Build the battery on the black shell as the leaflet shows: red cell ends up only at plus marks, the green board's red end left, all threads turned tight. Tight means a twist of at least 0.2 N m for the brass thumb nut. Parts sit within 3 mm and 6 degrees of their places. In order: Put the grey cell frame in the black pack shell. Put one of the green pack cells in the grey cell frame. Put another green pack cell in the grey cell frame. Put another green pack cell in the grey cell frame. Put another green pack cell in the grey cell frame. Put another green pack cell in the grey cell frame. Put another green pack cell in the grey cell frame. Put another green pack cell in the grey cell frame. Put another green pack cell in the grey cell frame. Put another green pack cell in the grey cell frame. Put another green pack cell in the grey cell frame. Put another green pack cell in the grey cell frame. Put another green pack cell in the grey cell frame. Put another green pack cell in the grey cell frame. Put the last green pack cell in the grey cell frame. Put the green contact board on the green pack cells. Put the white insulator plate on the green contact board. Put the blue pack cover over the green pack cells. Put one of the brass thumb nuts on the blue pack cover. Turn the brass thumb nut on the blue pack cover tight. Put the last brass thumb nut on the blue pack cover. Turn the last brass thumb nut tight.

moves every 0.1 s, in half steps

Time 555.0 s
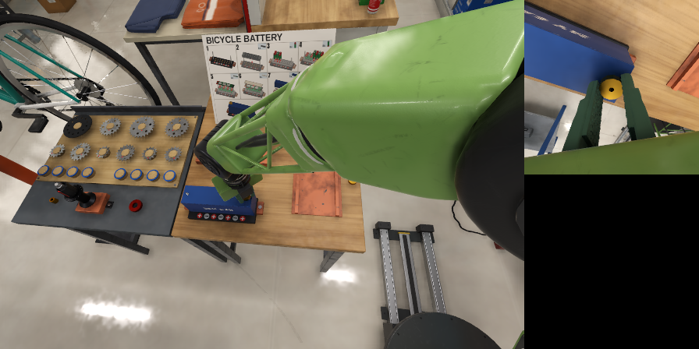C561 R470662316500600499586500551024e539522264

R498500499500534500500
R498500499500568500500
R500500500500580500500
R500500500500580500500
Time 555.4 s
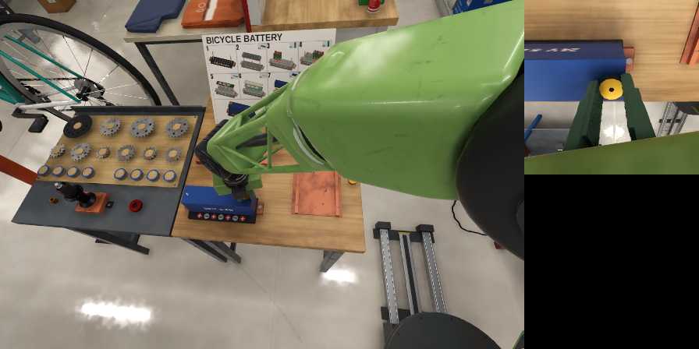C561 R470662316500600499600500507024e539522264

R500500500500580500500
R500500500500580500500
R500500500500580500500
R500500500500582500500
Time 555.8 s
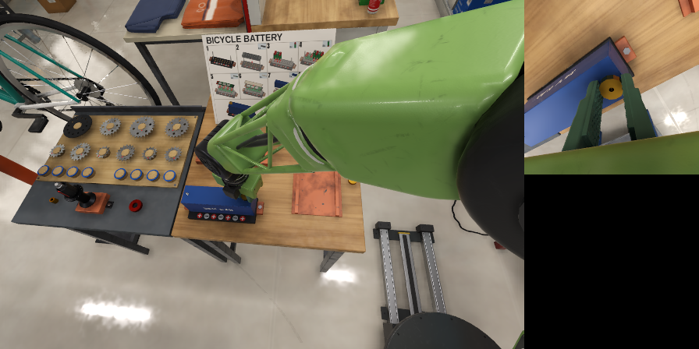C561 R470662316499600499586500449024e539522264

R500500500501582498500
R500500500501580498500
R500500500500580500500
R500500500500580500500
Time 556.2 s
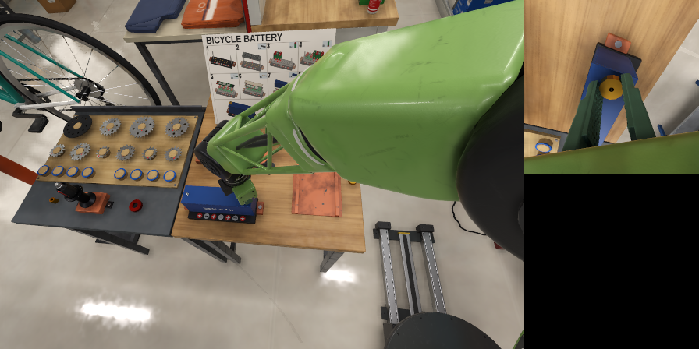C561 R470662317500600500541500409024e539522264

R500500500500580500500
R500500500500580500500
R500500500500580500500
R501500498500582500500
